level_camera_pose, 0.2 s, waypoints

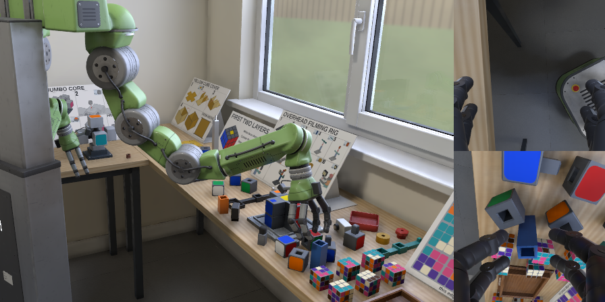R 247 580 1102, 23 94 -25, 73 0 69, 47, tips 18 -32 147, 18 31 147, -18 33 147, -18 -33 147. L -572 636 1718, 23 96 19, 42 8 -91, 126, tips 18 74 147, 18 -74 147, -18 -74 147, -18 74 147. Base. Camera 680, 1 31 95, 100 -3 0
R562645525523594475573500569047t500500500i500500500m500500500r500500500 L357659679523596519542508409126t500500500i500500500m500500500r500500500 B500500500

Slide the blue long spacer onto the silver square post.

R563653523523594476573500569031t500506499i500493499m500492499r500509499 L357659679523595519542508409126
